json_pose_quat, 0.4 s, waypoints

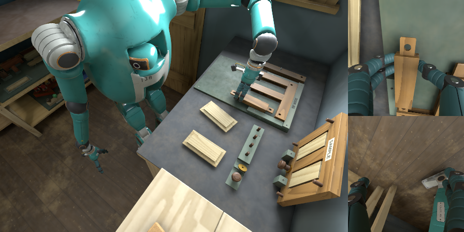R -34 -403 358, 23 4 -97, -78 61 -16, 126, tips 0 -75 146, 12 74 147, -12 74 147. L 443 247 893, 4 -10 -99, -17 98 -11, 33, tips 0 26 145, 12 -24 146, -12 -25 146. Base. Camera 577 -313 1461, -40 39 -83, 71 70 -1
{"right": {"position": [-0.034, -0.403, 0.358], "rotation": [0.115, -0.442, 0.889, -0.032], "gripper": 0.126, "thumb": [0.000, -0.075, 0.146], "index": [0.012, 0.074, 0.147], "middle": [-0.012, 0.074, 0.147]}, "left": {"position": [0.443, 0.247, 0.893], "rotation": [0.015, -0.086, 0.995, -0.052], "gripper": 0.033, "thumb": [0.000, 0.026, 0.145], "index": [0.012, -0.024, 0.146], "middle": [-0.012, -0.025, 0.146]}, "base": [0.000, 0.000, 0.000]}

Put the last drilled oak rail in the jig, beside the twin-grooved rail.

{"left": {"position": [0.446, 0.248, 0.885], "rotation": [0.023, -0.090, 0.994, -0.058], "gripper": 0.018, "thumb": [0.000, -0.002, 0.133], "index": [0.012, -0.001, 0.138], "middle": [-0.012, -0.002, 0.138]}}
